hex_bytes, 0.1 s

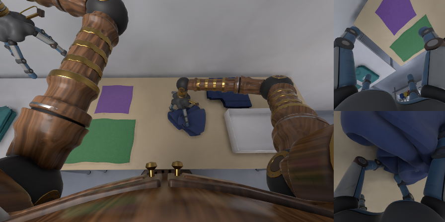R 95 886 484, 0 100 -1, -95 0 -32, 47, tips 0 -33 179, 146 0 158, 0 34 179, -145 0 157. L -566 429 505, 0 100 0, 100 0 3, 195, tips 0 110 179, 110 0 179, 0 -110 179, -110 0 179. Base. Camera 1704, 0 89 46, 100 0 0

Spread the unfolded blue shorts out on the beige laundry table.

80F7FF7FF800800800C07800800800800800800800800800800800800800800800800800800000800800800800800800800800800800800800800800800
